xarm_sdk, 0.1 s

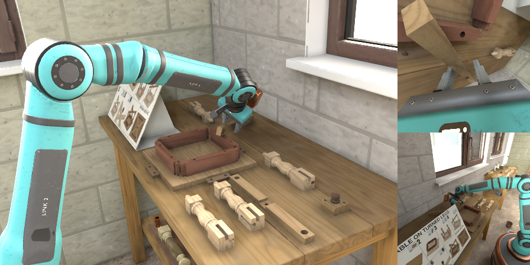R 728 432 65, 6 60 -80, -55 68 47, 44. Base. Camera 333 -767 570, 21 90 -39, 97 -25 -7
arm.set_servo_cartesian([728.4, 431.9, 65.3, 149.3, 21.8, -153.5])
arm.set_gripper_position(339)
base.move(0.0, 0.0, 0.0)

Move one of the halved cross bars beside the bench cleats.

arm.set_servo_cartesian([730.7, 436.3, 63.6, 162.8, 23.4, -143.8])
